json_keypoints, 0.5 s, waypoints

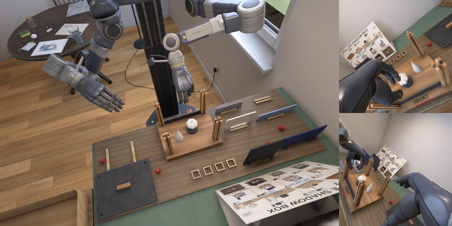R 410 -275 1156, 13 39 -91, 78 53 34, 96, tips 15 -12 123, 21 106 124, 4 106 125, -13 107 122, -28 104 102. L 419 0 1063, 2 -1 -100, -100 -3 -2, 19, tips 15 -30 124, 24 -64 125, 6 -64 125, -10 -41 63, -21 -40 57. Base. Camera 953 -127 1708, -59 7 -80, 27 95 -12
{"right": {"points": [394.5, -322.0, 1265.2, 365.2, -306.3, 1136.2, 455.2, -244.6, 1175.4], "thumb": [15.0, -12.0, 123.1], "index": [21.1, 105.6, 124.2], "middle": [4.0, 106.3, 125.3], "ring": [-12.5, 106.7, 121.6], "little": [-28.1, 104.4, 102.2]}, "left": {"points": [416.8, 0.4, 1183.4, 400.0, -1.0, 1063.0, 438.6, 0.1, 1063.8], "thumb": [15.3, -30.2, 124.4], "index": [24.3, -63.6, 125.1], "middle": [5.8, -63.9, 124.9], "ring": [-10.2, -41.2, 62.6], "little": [-21.3, -39.5, 57.1]}, "base": [0.0, 0.0, 0.000]}

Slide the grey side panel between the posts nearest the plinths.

{"right": {"points": [394.6, -321.5, 1266.0, 365.4, -306.1, 1136.9, 455.4, -244.2, 1176.0]}, "left": {"points": [422.6, 105.0, 1242.1, 405.1, 104.8, 1121.8, 444.1, 105.5, 1122.5], "thumb": [15.3, -30.1, 124.4], "index": [23.3, -63.6, 125.1], "middle": [6.6, -64.3, 124.9], "ring": [-10.2, -41.0, 65.8], "little": [-21.3, -39.5, 58.5]}, "base": [-0.3, -0.2, 0.000]}
